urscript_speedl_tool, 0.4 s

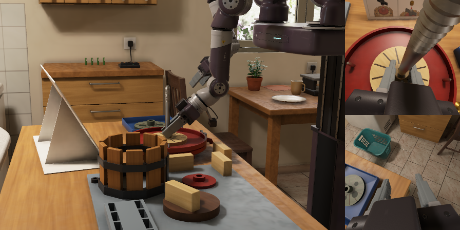R 109 302 1902, -51 73 46, 66 0 75, 54. L -15 394 1447, -73 68 -5, -6 0 100, 29. Base. Camera 465, 0 23 97, 100 -1 0

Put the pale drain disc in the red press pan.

speedl(in_tool([0.000, 0.000, 0.000, 0.00, 0.00, 0.00]), a=5) # right
rq_move(107) # right
speedl(in_tool([0.000, 0.001, 0.000, 0.00, 0.00, 0.00]), a=5) # left
rq_move(94) # left
set_base([0.000, 0.000, 0.000])
